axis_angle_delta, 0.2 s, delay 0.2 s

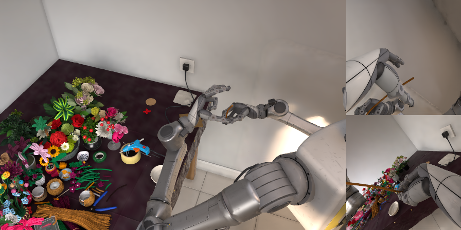R 529 47 212, -24 95 -21, 97 24 -1, 0, tips 18 44 133, 25 58 135, 7 58 134, -11 47 60. L 445 123 409, -40 -92 1, -74 31 -59, 100, tips 9 6 134, 25 -110 136, 7 -110 135, -11 -44 71. Camera -210 648 1176, 64 -30 -71, -42 -91 0

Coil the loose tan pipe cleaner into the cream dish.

right position: 0.0 0.0 0.0; thumb: 0.0 1.1 -0.4; index: -0.1 -0.6 -0.2; middle: 0.0 -0.4 -0.2; ring: 0.0 0.0 0.0
left position: -0.4 0.2 -0.1; rotation: -0.43 -0.90 -0.10 9.2; gripper: 7.9; thumb: 0.2 -1.2 0.0; index: 0.0 1.3 -0.1; middle: 0.0 1.1 0.0; ring: 0.0 0.0 0.1
